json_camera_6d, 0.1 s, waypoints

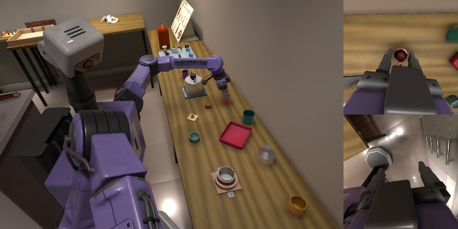R 35 421 290, 9 76 65, -6 65 -76, 94. L 308 -116 1239, 43 70 57, -5 65 -76, 46. Base. Camera 800, -9 -76 -65
{"right": {"position": [0.035, 0.421, 0.290], "rotation": [0.994, -0.032, -0.106, -0.060, 0.651, -0.756], "gripper": 0.094}, "left": {"position": [0.308, -0.116, 1.239], "rotation": [0.903, -0.292, -0.314, -0.053, 0.651, -0.757], "gripper": 0.046}, "base": [0.000, 0.000, 0.000]}

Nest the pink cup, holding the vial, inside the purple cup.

{"right": {"position": [0.034, 0.422, 0.290], "rotation": [0.994, -0.032, -0.106, -0.060, 0.651, -0.757], "gripper": 0.094}, "left": {"position": [0.308, -0.116, 1.239], "rotation": [0.904, -0.292, -0.313, -0.052, 0.650, -0.758], "gripper": 0.046}, "base": [0.000, 0.000, 0.000]}
